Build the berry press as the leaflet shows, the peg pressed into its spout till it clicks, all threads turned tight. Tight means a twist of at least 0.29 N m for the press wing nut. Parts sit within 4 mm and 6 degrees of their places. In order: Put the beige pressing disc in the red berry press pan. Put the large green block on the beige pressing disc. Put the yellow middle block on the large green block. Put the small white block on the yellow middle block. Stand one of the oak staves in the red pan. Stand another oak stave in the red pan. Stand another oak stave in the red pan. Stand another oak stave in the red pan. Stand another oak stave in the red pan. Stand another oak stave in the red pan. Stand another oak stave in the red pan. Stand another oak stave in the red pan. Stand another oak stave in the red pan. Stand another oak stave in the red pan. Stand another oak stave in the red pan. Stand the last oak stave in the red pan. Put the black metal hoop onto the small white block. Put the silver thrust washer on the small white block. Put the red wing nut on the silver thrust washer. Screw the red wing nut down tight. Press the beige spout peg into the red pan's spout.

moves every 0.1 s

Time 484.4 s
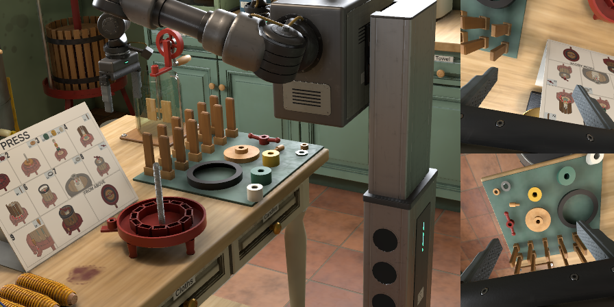C523 R510652766500600500448500414110e537562818 L418664730500600500449500414110e433581672

hold
R500497500 L500497500
R500490500e500491500 L500490500e500491500
R500482500e500482500 L500482500e500482500
R501475499e500476500 L501475500e500476500
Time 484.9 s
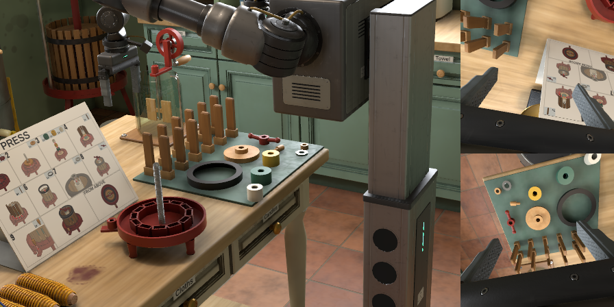C523 R510647766500600500448500414110e537558818 L418659730500600500449500414110e433577672

R501474499e501475500 L501474499e501475500
R500475500e501476500 L500475500e500476500
R500482500e498480500 L500481500e499480500
R500490500e497488500 L500490500e499488500
hold
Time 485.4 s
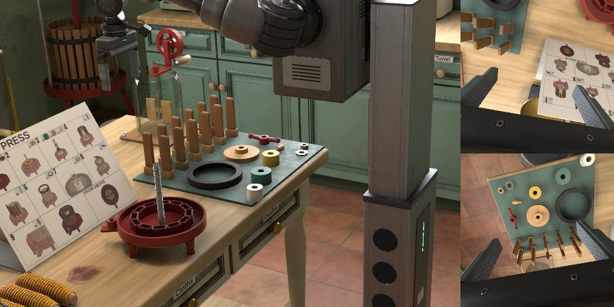C523 R510637766500600500448500414110e537548818 L419650730500600500449500414110e433566672

hold
R500500500
hold
hold
B498500499
L500500500 B491500495
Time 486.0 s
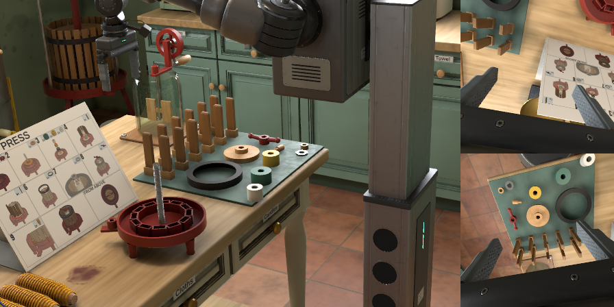C523 R511638766500600500448500414110e537548818 L419650730500600500449500414110e433566672

B480500488
B468501481
B457501475
L507496499 B448501472
R504498499 B441502467
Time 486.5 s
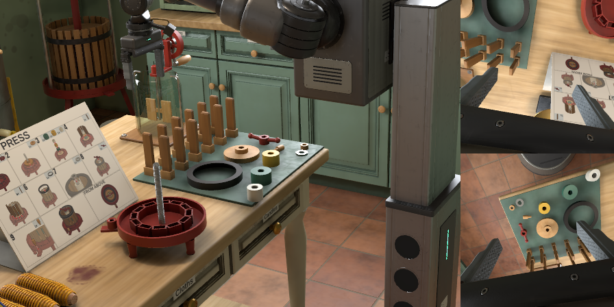C523 R532638759500600500442500418110e563548809 L438650731500600500442500418110e448566672

L501499499 B438502464
B437502465
B436502465
R500500499 B439502465
B444502469
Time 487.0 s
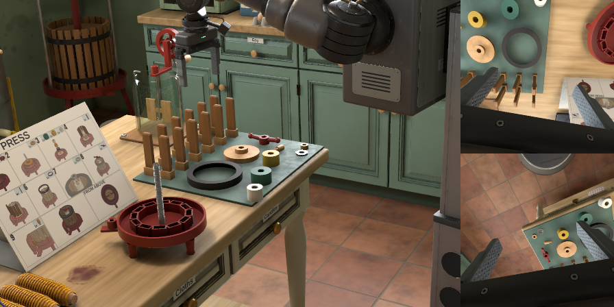C523 R571637744500600500432500427110e608548789 L474650728500600500432500427110e476566669

B452501473
B462501479
B473501485
R495501502 L495503501 B485500492
B496500500
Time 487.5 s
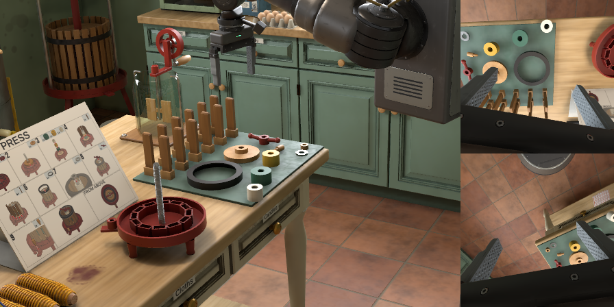C523 R591637733499600500426500432110e631548776 L493649724500600500427500432110e490566665

L497502501 B502500508
B504500518
B506500528
L500499498 B508501537
R499500498 B510501547
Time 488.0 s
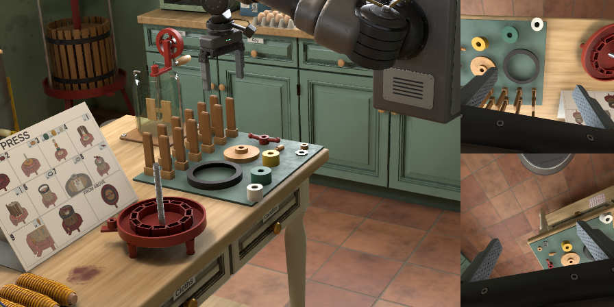C523 R581637732500600500432500426110e618548778 L484650715500600500432500426110e487566656

L498500498 B511501554
B513501560
B514501567
R500499499 L500500499 B515501573
B516501576
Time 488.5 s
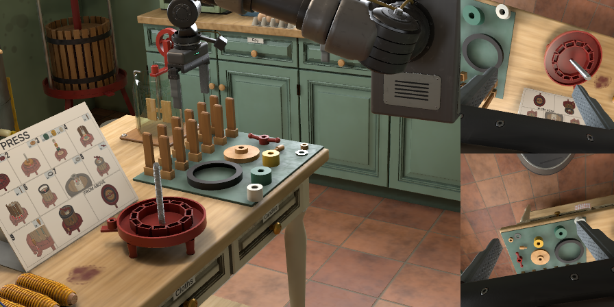C523 R555638725500600500452500412110e579548777 L465650685500600500452500412110e481566627

B516501577
B517502580
B516502579
B516502577
B515501573
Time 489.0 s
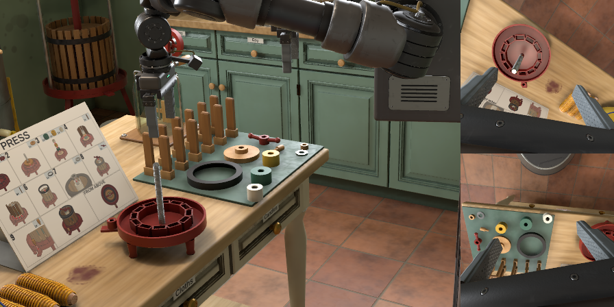C523 R526638706500600500480500402110e534548764 L452650642500600500480500402110e485566592

B514501569
B513501566
B512501560
B511501551
B509501542
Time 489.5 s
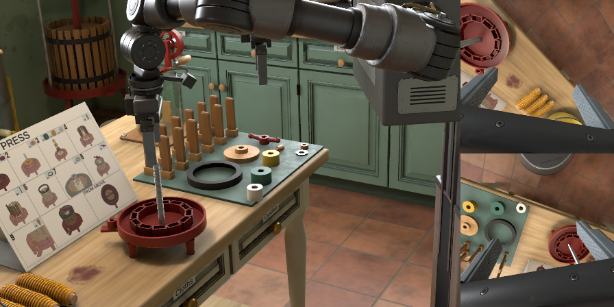C523 R508637687500600500504500400110e502548745 L451650607500600500504500400110e495566566

L500499502 B507501533
B505501524
R501500502 B502501514
R501500502 L501500502
hold
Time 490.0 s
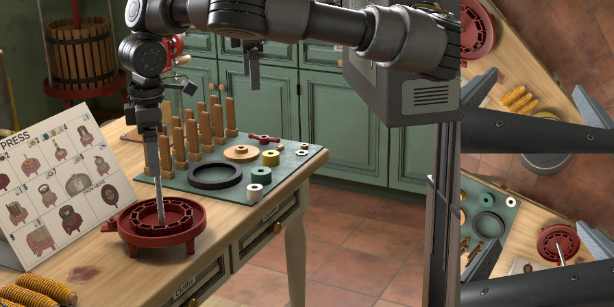C523 R503638680500600500511500401110e493548738 L452650596500600500511500401110e499566559

hold
hold
hold
R500500499500519500500
R500500500500538500500
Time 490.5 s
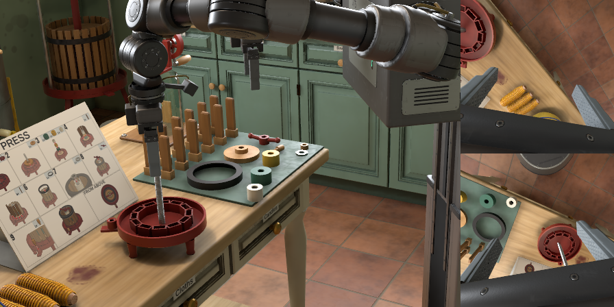C523 R503638680500600500503500400110e493548738 L452650596500600500511500401110e499566559

R501500501500547500500
R500500501500548500500e503496499
R500500500500548500500
R500499499500548500500
R501499499500548500500
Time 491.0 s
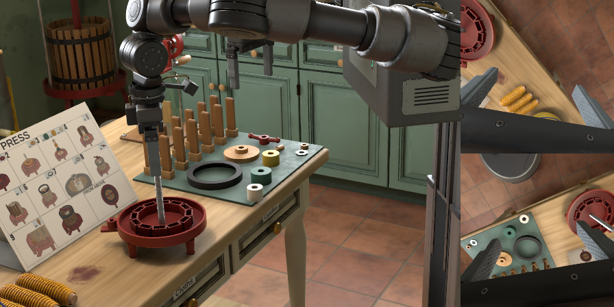C523 R503638680500600500427500431110e493547737 L452650596500600500512500401110e499566559

R500501501500546500460e502497501
R497505507499532500460
R493511515497517499460
R487520526495511498462
R482528536493511498500
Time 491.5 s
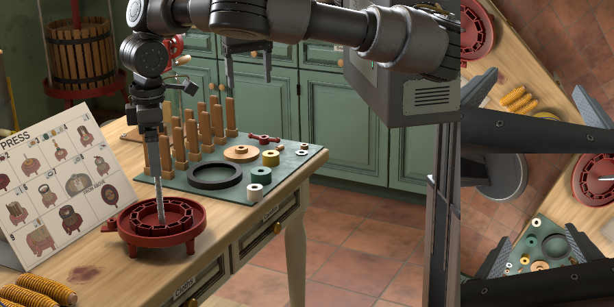C523 R501642685501600497403500475072e494551746 L453650595500600500512500401110e499566559

R480533542493513498500
R481535544493514499500e515542562
R482535544492514499500e524542562
R484534543492514500500
R486534543492514501500
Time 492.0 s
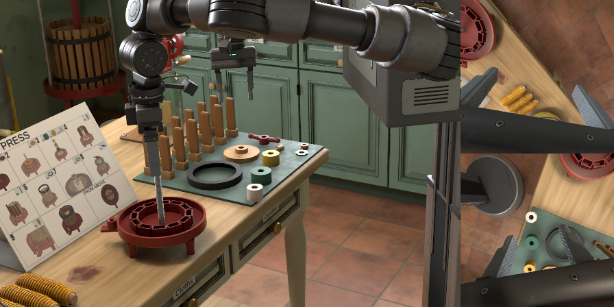C523 R492659707501598482400500499062e504573777 L452650596500600500511500401110e499566559

R487535545492515501500
R488535545492515501500
R490535546492515501500
R493535546492514502500
R494534545492514502500
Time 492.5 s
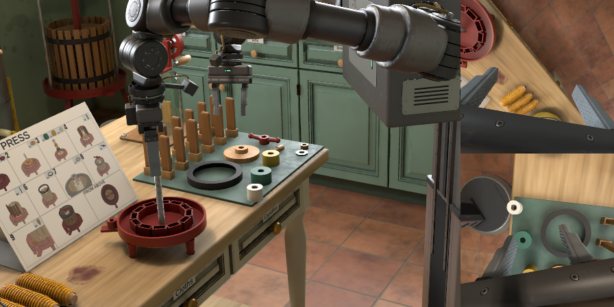C523 R488677731493595469403500524062e528592798 L452650596500600500511500401110e499566559

R496535547492515502500
R498534547493515503500
R500534546493515504500
R501533546493514504500
R503533546492514504500
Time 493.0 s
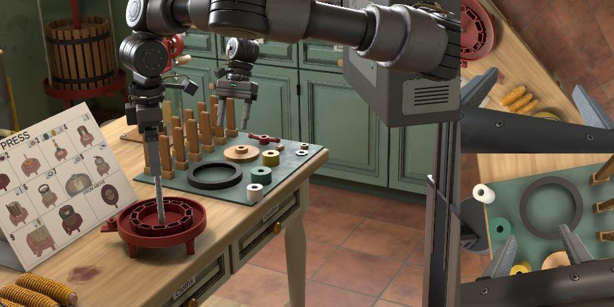C523 R488695754479590461412500548062e550600806 L452650596500600500511500401110e499566559

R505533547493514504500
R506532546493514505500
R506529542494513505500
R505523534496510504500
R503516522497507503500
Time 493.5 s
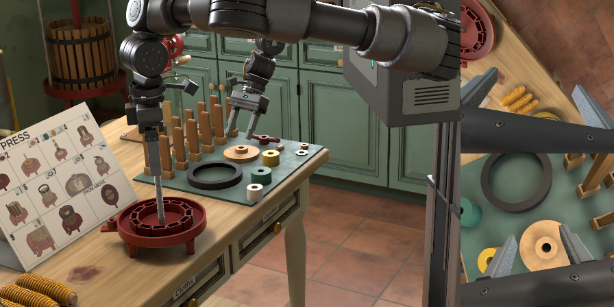C523 R492710776463583458425500566062e557602807 L453650596500600500511500401110e499566559

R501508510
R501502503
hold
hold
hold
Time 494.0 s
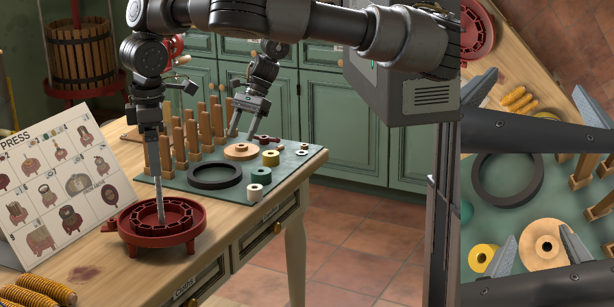C523 R493712779461582458427500568062e557602807 L453650596500600500511500401110e499566559

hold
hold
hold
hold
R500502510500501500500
